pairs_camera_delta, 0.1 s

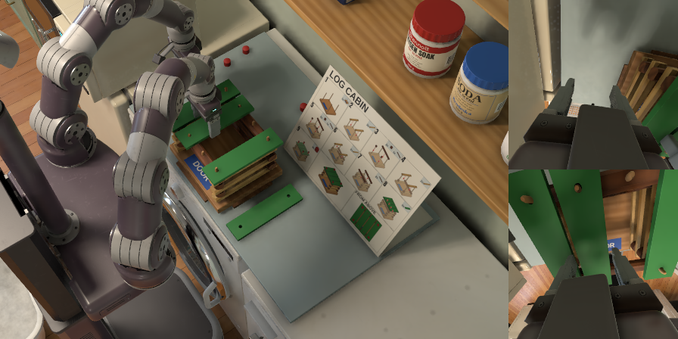R -125 -124 1822, 3 51 86, 57 70 -43, 68. L -185 -276 1960, 3 51 86, 57 70 -43, 68. Base. Camera 1694, -3 -51 -86

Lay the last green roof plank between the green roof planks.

R: position x=+0 y=-4 z=-7 rotation rx=+0.0 ry=+0.0 rz=-0.1 | L: position x=+7 y=-5 z=+4 rotation rx=+0.2 ry=-0.6 rz=-0.2 | base forward=+0 left=+0 turn_left=+0.0
